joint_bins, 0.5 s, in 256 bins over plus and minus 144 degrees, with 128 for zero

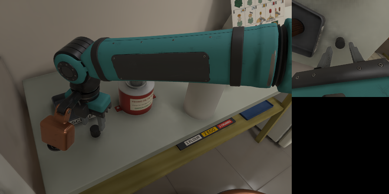R joints -64 8 99 0 73 -90, 352 600 56, 0 0 -100, -44 -90 0, 47. Camera -35 499 541, 71 -9 -70, -9 -100 5

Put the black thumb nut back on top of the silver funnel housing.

128 128 129 128 126 128 108
